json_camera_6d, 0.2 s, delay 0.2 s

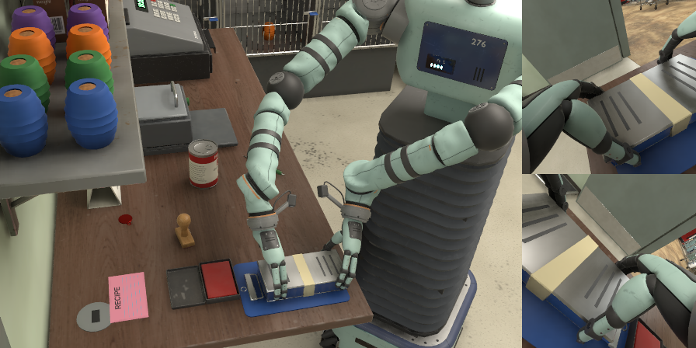R 28 221 1262, -1 79 61, 25 59 -77, 81, tips 13 -12 103, 18 93 101, 4 91 106. L 154 204 1290, -46 77 44, -24 -59 77, 81, tips 14 9 103, 18 -93 101, 4 -92 105. Camera 961, 4 -80 -60
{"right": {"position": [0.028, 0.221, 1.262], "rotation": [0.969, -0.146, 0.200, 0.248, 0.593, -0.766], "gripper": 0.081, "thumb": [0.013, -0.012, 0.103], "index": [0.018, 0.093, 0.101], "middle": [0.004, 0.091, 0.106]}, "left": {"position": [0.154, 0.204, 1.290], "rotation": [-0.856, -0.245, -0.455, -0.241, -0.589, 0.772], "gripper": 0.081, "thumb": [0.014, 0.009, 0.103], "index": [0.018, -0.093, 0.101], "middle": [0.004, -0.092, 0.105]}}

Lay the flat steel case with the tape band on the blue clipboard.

{"right": {"position": [0.028, 0.223, 1.264], "rotation": [0.970, -0.142, 0.195, 0.241, 0.585, -0.774], "gripper": 0.081, "thumb": [0.013, -0.014, 0.102], "index": [0.019, 0.095, 0.099], "middle": [0.004, 0.094, 0.103]}, "left": {"position": [0.154, 0.205, 1.291], "rotation": [-0.856, -0.242, -0.456, -0.243, -0.590, 0.770], "gripper": 0.081, "thumb": [0.014, 0.012, 0.103], "index": [0.017, -0.097, 0.098], "middle": [0.004, -0.096, 0.103]}}
